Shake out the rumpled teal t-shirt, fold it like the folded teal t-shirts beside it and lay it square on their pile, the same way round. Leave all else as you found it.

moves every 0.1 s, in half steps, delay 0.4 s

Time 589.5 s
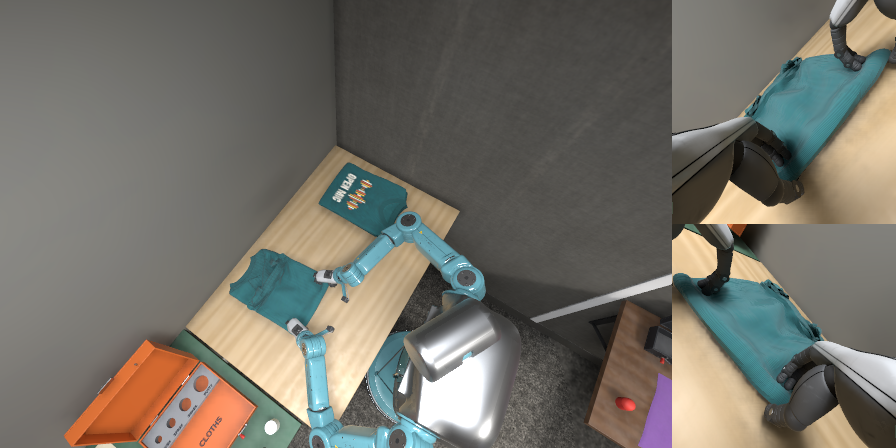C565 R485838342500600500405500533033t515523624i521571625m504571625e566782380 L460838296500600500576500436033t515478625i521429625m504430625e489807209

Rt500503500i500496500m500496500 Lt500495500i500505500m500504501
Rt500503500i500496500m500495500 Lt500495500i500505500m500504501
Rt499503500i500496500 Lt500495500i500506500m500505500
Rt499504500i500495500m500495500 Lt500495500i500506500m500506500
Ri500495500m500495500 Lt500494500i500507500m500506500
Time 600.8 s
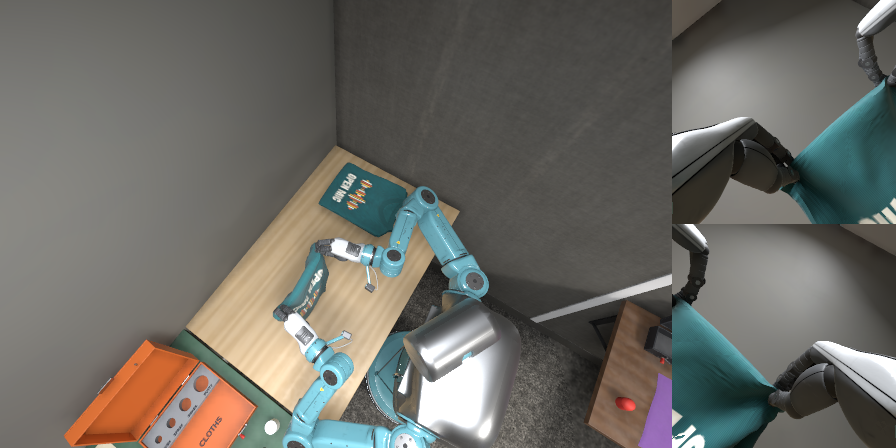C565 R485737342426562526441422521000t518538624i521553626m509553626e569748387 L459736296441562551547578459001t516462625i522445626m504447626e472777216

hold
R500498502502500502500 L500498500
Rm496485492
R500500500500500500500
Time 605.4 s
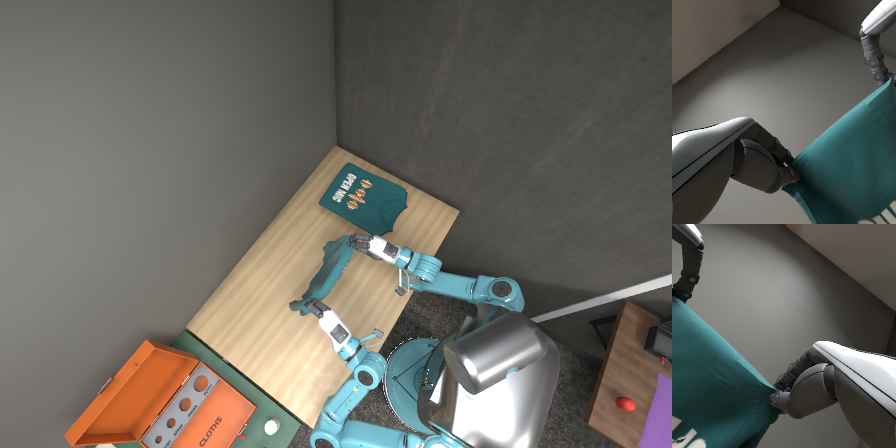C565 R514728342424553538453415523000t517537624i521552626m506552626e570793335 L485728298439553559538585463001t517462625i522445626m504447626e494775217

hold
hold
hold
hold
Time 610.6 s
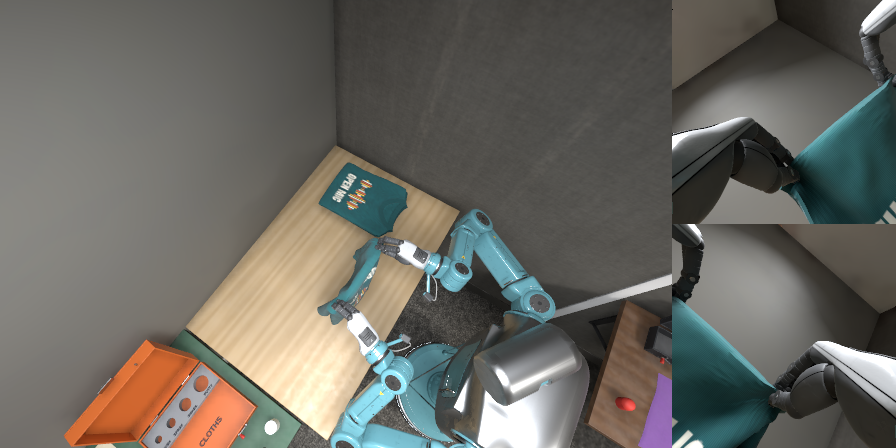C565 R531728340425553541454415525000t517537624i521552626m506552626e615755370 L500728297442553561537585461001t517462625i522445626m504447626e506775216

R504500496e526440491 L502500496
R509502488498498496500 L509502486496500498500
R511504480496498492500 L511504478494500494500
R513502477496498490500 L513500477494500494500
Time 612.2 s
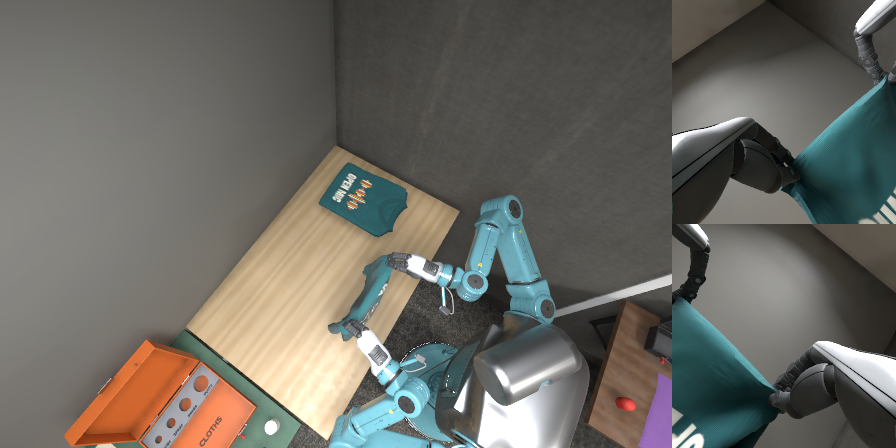C565 R538730327434567533439426529000t517537624i521552626m506552626e623725366 L508730283449567554546574451001t517462625i522445626m504447626e504768214

R511504476496498492500 L513502477492500494500e495474482
R513502477494496492500 L513502477494500492500e495472476
R511502480496498492500 L511504480494500494500e495476476
R506502490 L507502488e499484486
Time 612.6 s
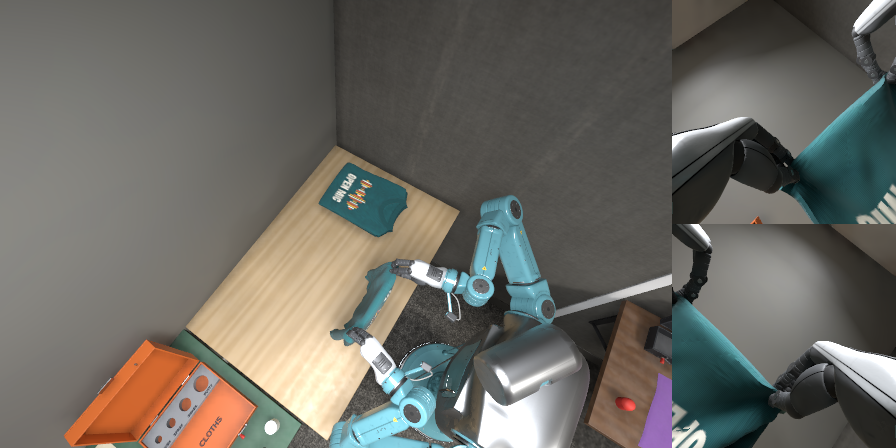C565 R541731322437572530435430530000t517537624i521552626m506552625e622723365 L511731278452572551549570448001t517463625i522445626m504447626e503764211

R502500496500500498500
R500500500
hold
hold
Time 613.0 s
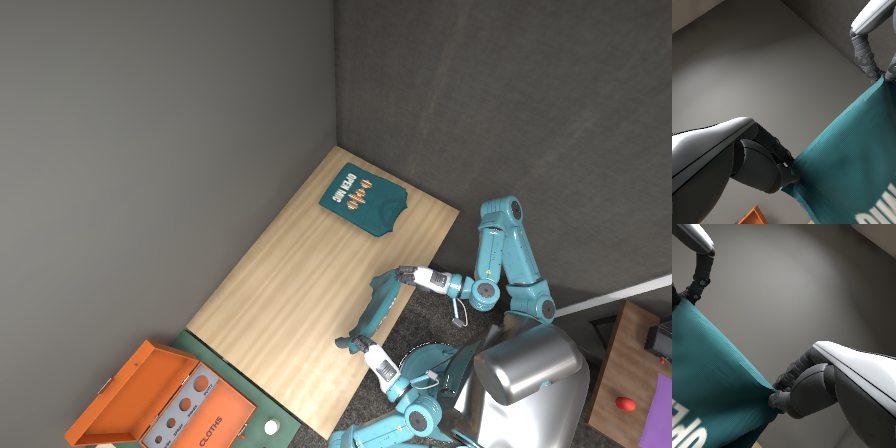C565 R544731317441576527431435531000t517537624i521552626m506552625e620721363 L514732274455576547552565445001t517463625i522446626m504447626e502759206

hold
R492510506498500500500 L492510506498500498500e499500484
R483520511498500498500 L485520511e497502468
R481524513 L481524513e500502462
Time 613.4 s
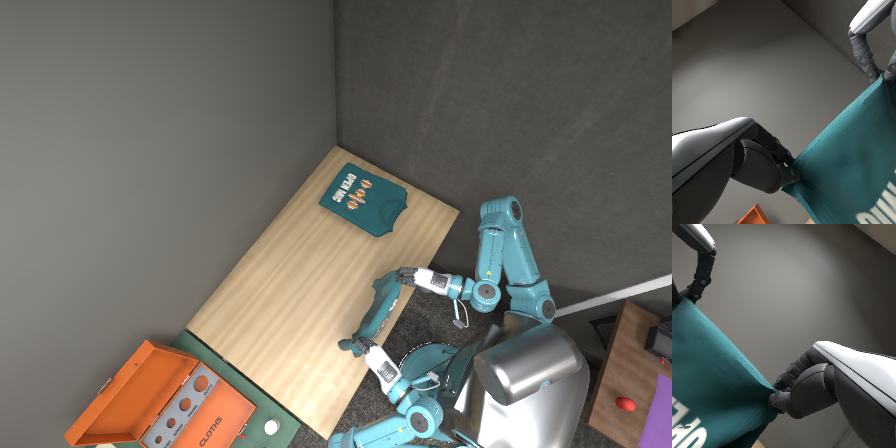C565 R544732317441577527430436531000t517537624i521552626m506552625e620720363 L514732273456576547552565444001t517463625i522446626m504447626e502758205

R481524513500500498500 L481524511500500498500e502500464
R483524513498500498500 L481524511498502498500e503508476
R481524513498500498500 L481524513498502498500e501518486
R481526513 L481524513498500498500
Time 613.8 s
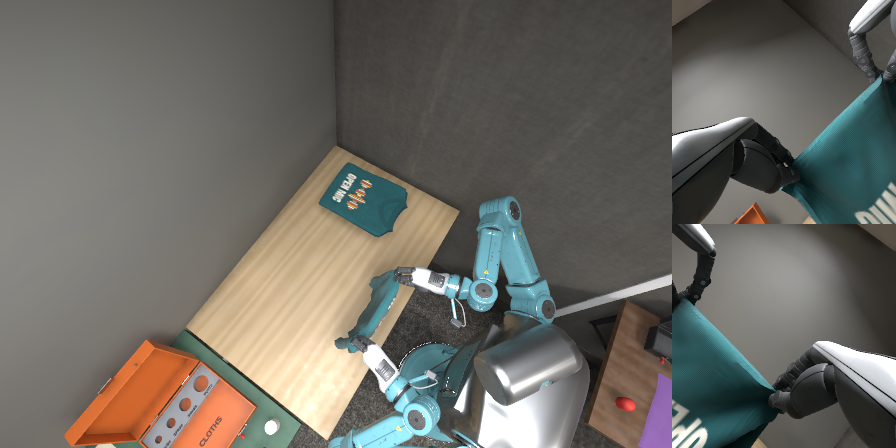C565 R542734318442577526430436531000t517537624i521552626m506552625e620722364 L512734274456577546553564444001t517463625i522446626m504448626e502758202

R481526513500500498500 L481524511
R481524513498500496500 L481526513498500498500
R479526513498500496500 L479526515496500496500
R477526515498500496500 L477526515496500496500
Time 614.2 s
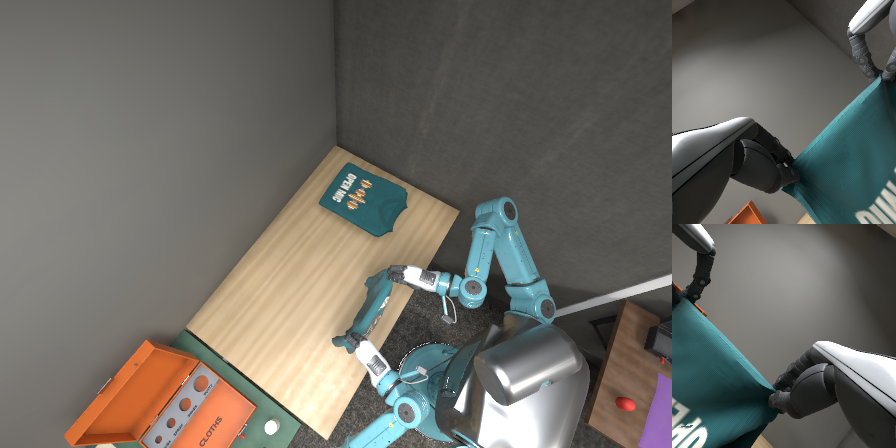C565 R538740321443578525429438532000t517537624i521552626m506552625e618727365 L508740277458578546553562443001t517463625i522446626m504448626e502761196

R477526515498500496500 L479526515496500496500
R479526515498500496500 L479526515
R479526515498500496500 L479526515496500498500
R479526515496500496500 L477526515496500496500
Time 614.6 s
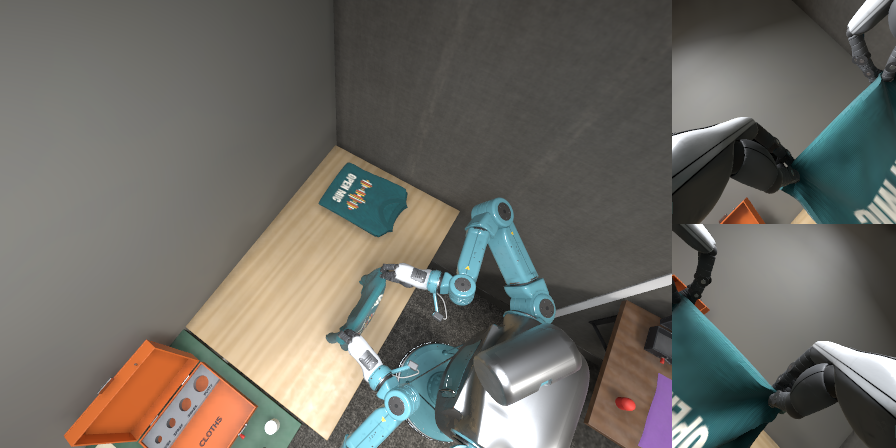C565 R534745324445580525427440532000t517537624i521552626m506552625e617730366 L504745280459580544555560442001t517463625i522446626m504448626e502764196

R479526515496500494500e496508500 L479526515496500496500
R477526515e496508500 L479528515496500496500e504520504
R477524513498500496500 L479526515e506522508
R479528515498500496500 L477526515496500498500
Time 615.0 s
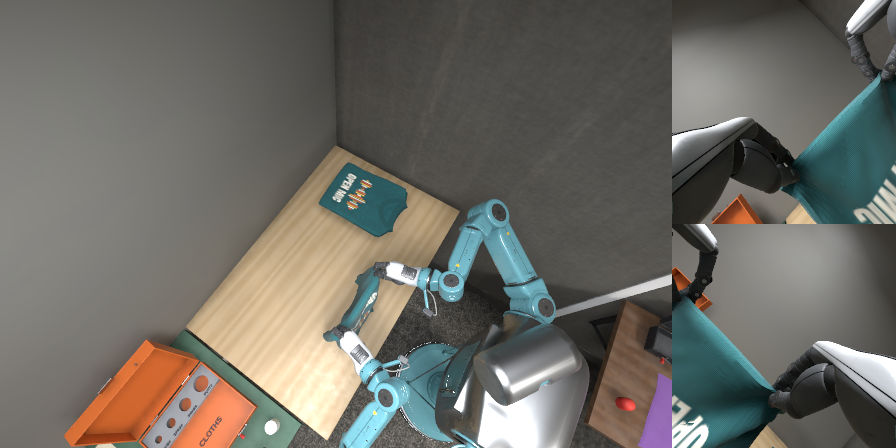C565 R529750327448582524425442533000t517537624i521552626m506552625e616734367 L499750283461582542556557440001t517463625i522446626m504448626e503767196

R479528515498500496500 L477526513496500496500
R479526515498500496500 L479526515496500496500
R479526515498500494500 L479526515496500496500
R477526515498500496500 L479526515496500498500
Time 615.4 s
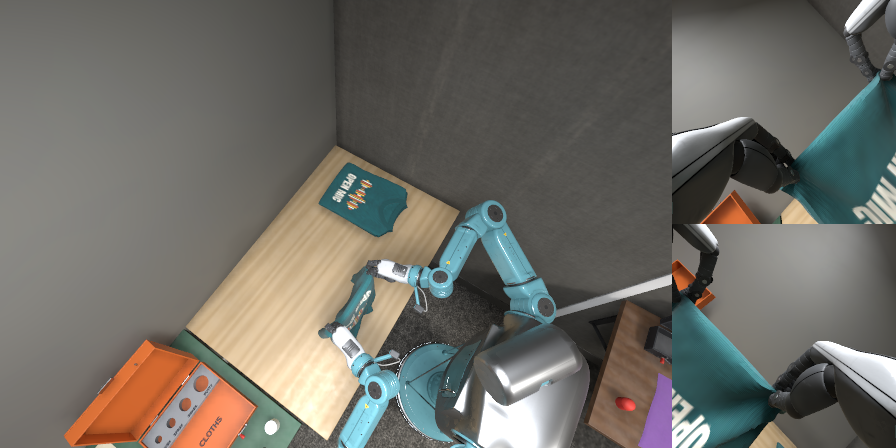C565 R525756330451584522423446534000t517537624i521552626m506552625e615736367 L495756286463584540558554439001t517463625i522446626m504448626e504771196

R477526515498500496500 L477526515496500498500
R479526515496498496500 L477526515496500496500
R479526515496500496500 L479526515496500496500
R479526515498500494500 L479526515496500496500
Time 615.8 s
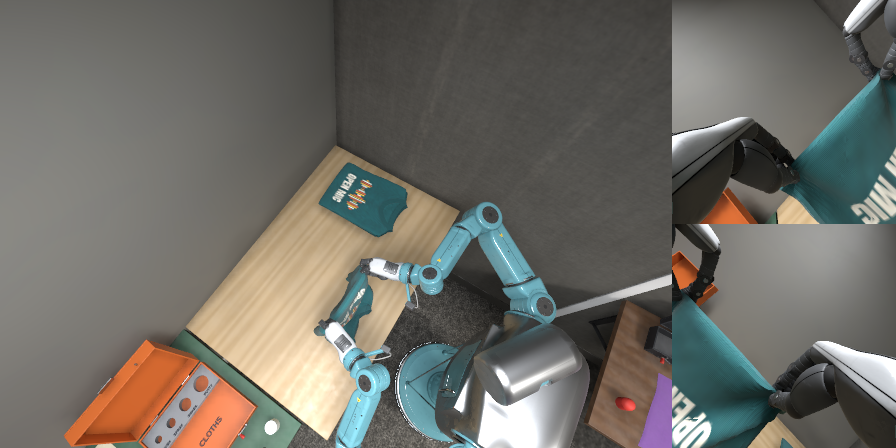C565 R520762333454586521421449535000t517537624i521552626m506552625e613739367 L490762289466586537559550437001t517463625i522446626m504448626e504774197

R477524513498500494500 L479526513496500496500
R477524515496500494500e490502496 L479524515494500496500
R479524515496500494500 L479524515494500494500
R479524515496500494500 L477524515494500494500
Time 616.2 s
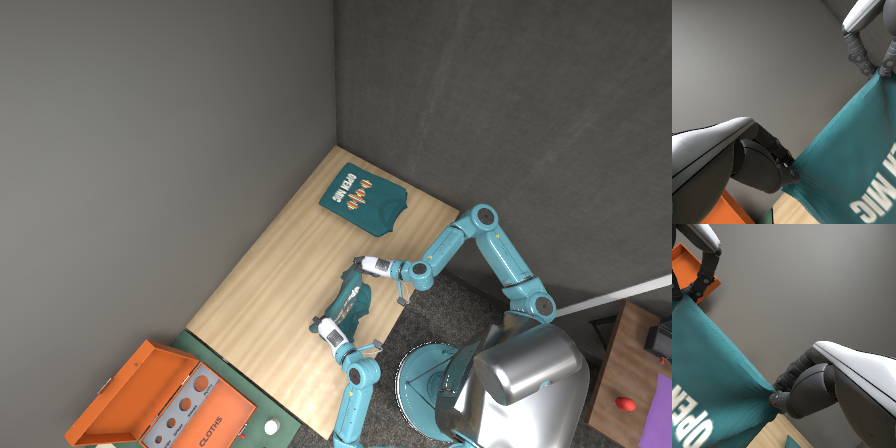C565 R516768336457588519420453536000t517537624i521552626m506552625e612743367 L486768292468588534560547435001t517463625i522446626m504448626e505776199

R479524513496500494500 L477524515494500496500
R477524515498500494500 L479524515496500496500
R477524517498500492500 L479524515496500496500
R479526515496500492500 L477526515494500496500
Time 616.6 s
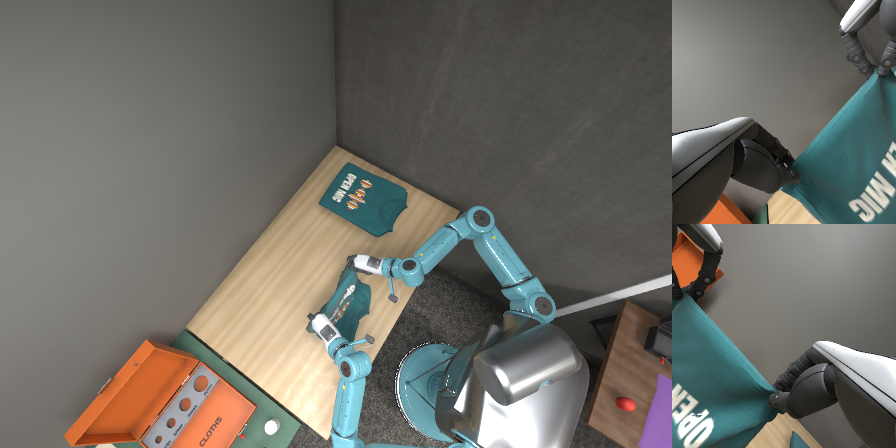C565 R511773339461590517417457537000t517537625i521552626m506552625e609744366 L481774295471591531562542434001t517463625i522446626m504448626e505777201

R479524515496500494500 L477524515494500496500m501515491
R475522517498500496500 L475520519496500496500
R469518521498500496500 L471518521496500496500
R467516522498500496500 L469518521496500496500
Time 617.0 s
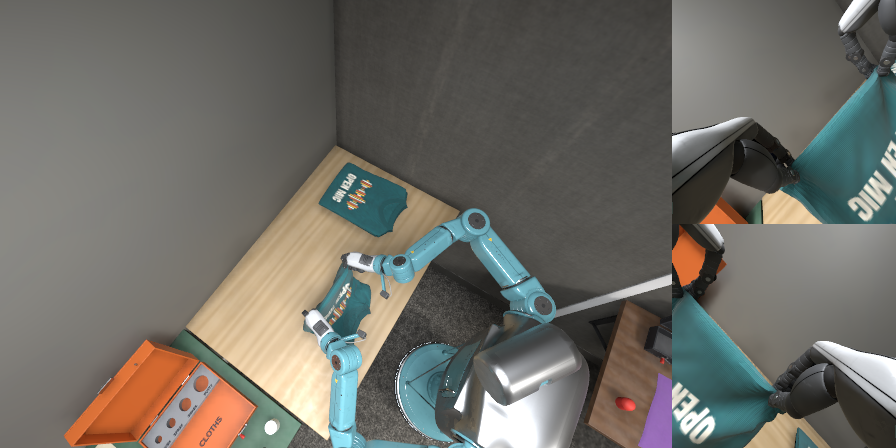C565 R506779343467593515415463538000t517537625i521552626m506552625e606747364 L476780299475593527563537432001t517463625i522446626m504448626e505778205

R469516521498500496500 L469516521496500498500
R469516521498500496500e481502485 L469516523496500498500
R469516521498500496500e479500483 L469516523498500498500
R469516523498500496500 L469516521498500498500
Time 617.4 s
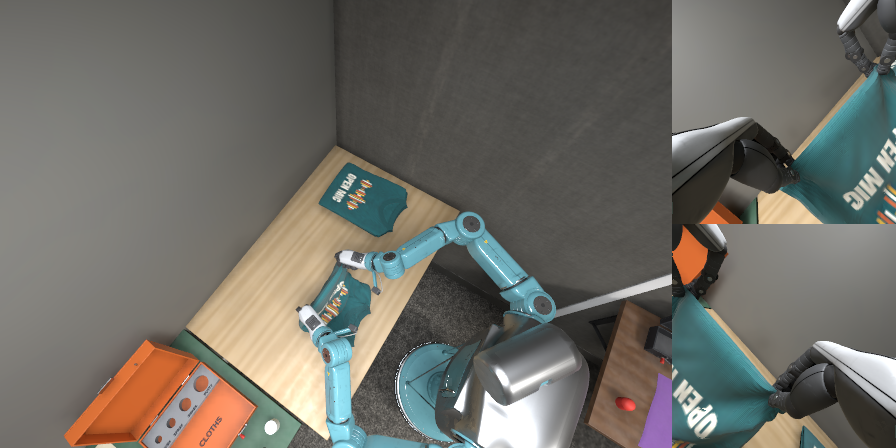C565 R501784346470594514414467538000t517537625i521552626m506552625e603748363 L471784302478594524564533431001t517463625i522447626m504448626e506778208

R471516521 L471516519498500498500
R481510513 L481510513498500498500
R494504506500500500500
hold
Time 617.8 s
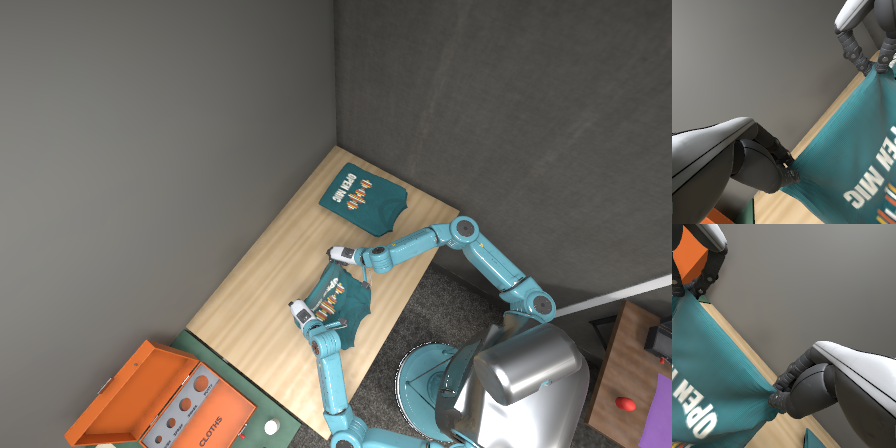C565 R494787351473596512413471539000t517537625i521552626m506552625e598749359 L464787307480596522565530430001t517463625i522447626m504448626e506777214

hold
hold
hold
hold
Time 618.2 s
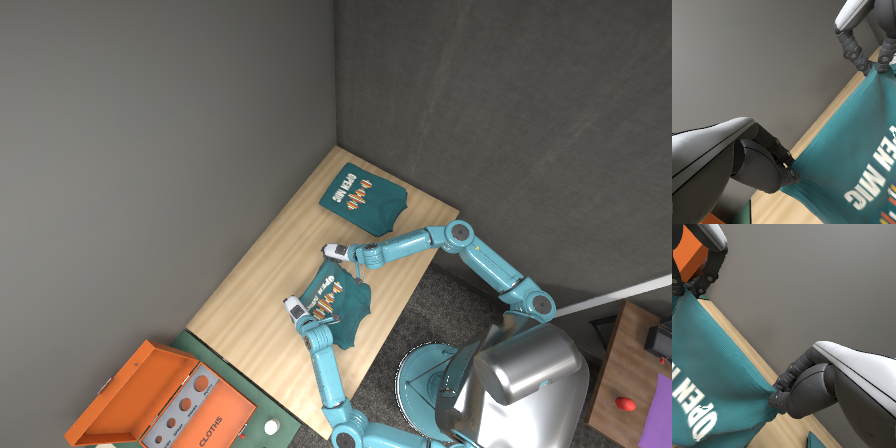C565 R490790354475596511412472539000t517537625i521552626m506552625e595751357 L460790310481596520565527430001t517463625i522447626m504448626e507776218

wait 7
R502500498
L502500498 B502500500
R504500498 L506500496 B503500500
R506500496 L506500496 B504500500
R510500494 L510500494 B505501500
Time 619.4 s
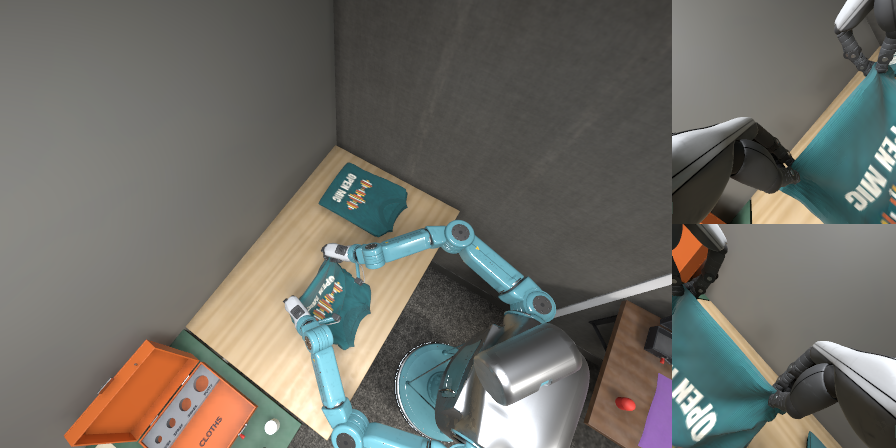C565 R490790354474596511412472539000t517537625i521552626m506552625e595751357 L460790309481596520565528430001t517463625i522447626m504448626e507776218

R514498493 L512500493 B507501500
R514500491 L514502493 B508500500
R516500491 L516500493e497498486 B509500500
R520500491 L518498491 B510501501
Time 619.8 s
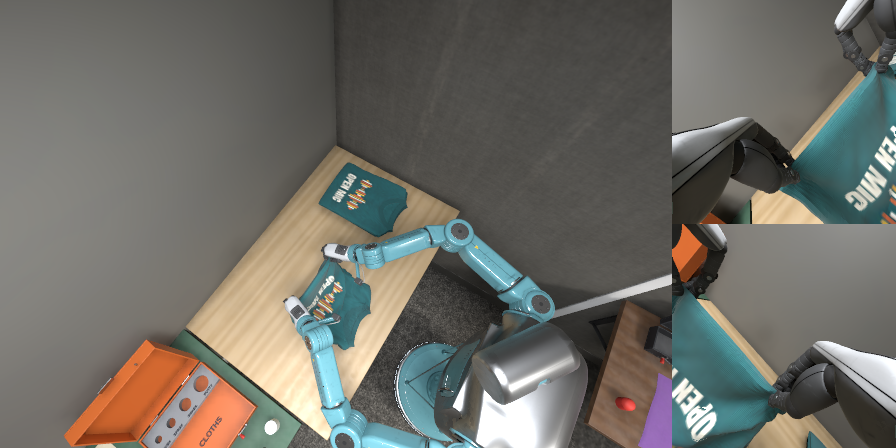C565 R490790354474596511412472539000t517537625i521552626m506552625e595751358 L460790309481596520565528430001t517463625i522447626m504448626e505776217

R521500489 L521498487 B512501501
R521502487 L523502485 B513501500
R525502487 L523500487 B513501500
R527500485 L527500487 B513501500
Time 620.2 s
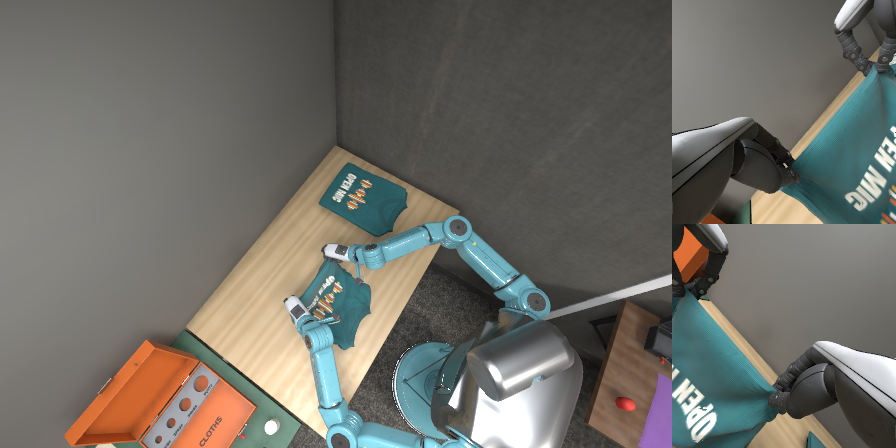C565 R490790354474596511412472539000t517537625i521552626m506552625e594751362 L461790310481596520565528430001t517463625i522447626m504448626e502777217

R527498483e514490509 L527500485 B514501500
R529500485 L527500483 B515501500
R529500485500500498500 L529500483 B516501501
R529500483 L529500483 B516501501
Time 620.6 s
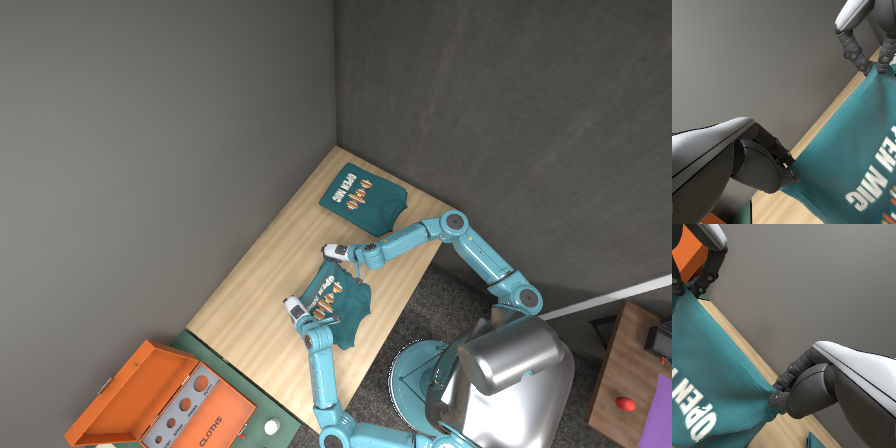C565 R490790354474596511412472539000t517537625i521552626m506552625e592751367 L460790310481596520566528430001t517463625i522447626m504448626e497778216

R529498483 L529500483 B516501500
R531500481 L531500483 B516501500
R531500483 L531500483 B516501500
R529500483 L529500483 B516501500
